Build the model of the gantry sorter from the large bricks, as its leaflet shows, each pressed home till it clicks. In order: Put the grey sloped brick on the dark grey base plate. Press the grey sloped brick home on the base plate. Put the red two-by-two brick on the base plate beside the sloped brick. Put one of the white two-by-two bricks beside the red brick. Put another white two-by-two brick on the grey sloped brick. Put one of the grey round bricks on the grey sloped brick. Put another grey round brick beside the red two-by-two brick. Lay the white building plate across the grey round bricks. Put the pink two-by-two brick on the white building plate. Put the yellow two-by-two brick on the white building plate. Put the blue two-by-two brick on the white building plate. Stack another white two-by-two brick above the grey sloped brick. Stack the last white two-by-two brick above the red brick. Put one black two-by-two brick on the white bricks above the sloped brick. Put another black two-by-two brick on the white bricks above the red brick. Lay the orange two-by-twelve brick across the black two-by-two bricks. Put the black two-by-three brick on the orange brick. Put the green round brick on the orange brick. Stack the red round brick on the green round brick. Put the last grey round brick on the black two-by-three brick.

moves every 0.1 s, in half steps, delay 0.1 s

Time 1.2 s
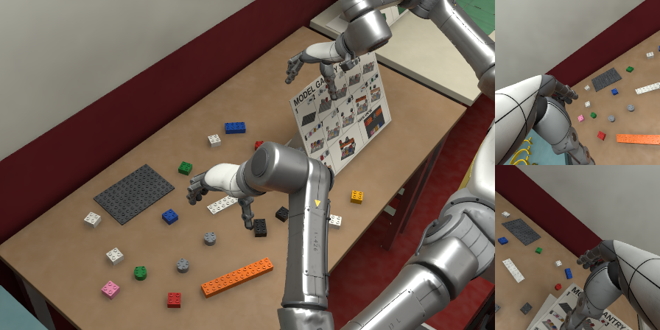C547 R558732537500600500417500555104t509490633i525612635m507613635r489613631e633693591 L507728435500600500583500445104t509510633i525388635m507387635r489387631e548718344

R504452500e497458499 L504452500e499456503
R504452500e500456500 L504452500e497456503
R504458500e500460500 L504456499e497460503
R504462500e498464501 L504460499e499464503
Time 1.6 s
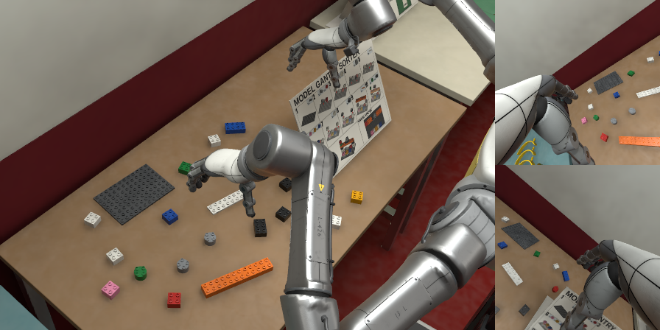C547 R558722537500600500417500555104t509490633i525612635m507613635r489613631e633683591 L508718435500600500583500445104t509510633i525388635m507387635r489387631e548709344

R504458500e497462499 L503458501e497460503
R503456501e497460499 L503456501e497458503
R503456501e497460499 L504454500e497458503
R504456500e497460499 L504456500e499458503
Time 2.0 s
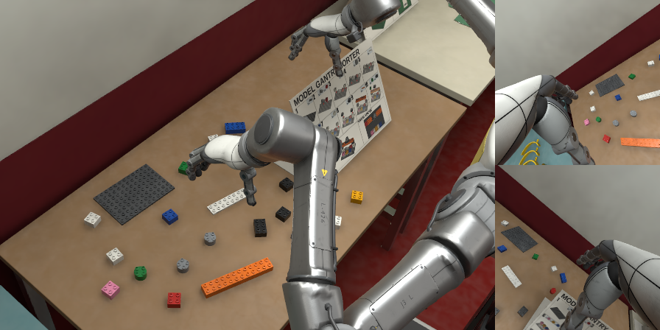C547 R558713537500600500417500555104t509490633i525612635m507613635r489613631e633674591 L507709435500600500583500445104t509510633i525388635m507387635r489387631e548700344

R504456500e498460501 L504456500e499458503
R504454500e498458501 L504454499e497458503
R504458500e498460501 L504456500e499460503
R504466500e498464501 L504466500e498464501
